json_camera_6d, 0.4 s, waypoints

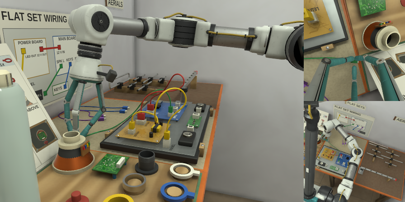R -191 88 634, -17 97 15, -87 -7 -49, 14, tips 0 -6 199, 6 4 200, -23 13 200. Base. Camera 1042, 1 -96 -29
{"arm": {"position": [-0.191, 0.088, 0.634], "rotation": [0.463, 0.214, -0.860, -0.870, -0.073, -0.487], "gripper": 0.014, "thumb": [0.000, -0.006, 0.199], "index": [0.006, 0.004, 0.200], "middle": [-0.023, 0.013, 0.200]}, "base": [0.000, 0.000, 0.000]}

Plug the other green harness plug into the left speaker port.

{"arm": {"position": [-0.189, 0.079, 0.638], "rotation": [0.237, -0.131, -0.963, -0.969, 0.042, -0.244], "gripper": 0.013, "thumb": [0.000, -0.006, 0.199], "index": [0.006, 0.003, 0.200], "middle": [-0.023, 0.014, 0.199]}, "base": [0.000, 0.000, 0.000]}
